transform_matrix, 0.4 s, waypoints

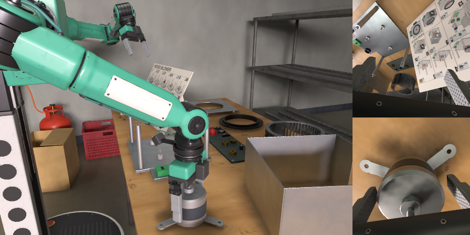R 427 -618 43, 0 0 -100, 69 72 0, 110. L 437 106 344, 22 -42 -88, 73 67 -14, 110. Base. Camera 251 -1157 439, 26 92 -30, 96 -28 -3
right matrix: -0.719 0.695 -0.002 0.427 0.695 0.719 0.003 -0.618 0.003 0.001 -1.000 0.043; gripper: 0.110
left matrix: -0.648 0.730 0.218 0.437 0.612 0.669 -0.422 0.106 -0.454 -0.140 -0.880 0.344; gripper: 0.110
base: 0.000 0.000 0.000

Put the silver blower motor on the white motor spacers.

right matrix: -0.715 0.699 -0.005 0.427 0.699 0.715 0.001 -0.618 0.004 -0.003 -1.000 0.043; gripper: 0.043
left matrix: -0.649 0.729 0.216 0.437 0.611 0.669 -0.423 0.106 -0.453 -0.142 -0.880 0.344
base: 0.000 0.001 0.001
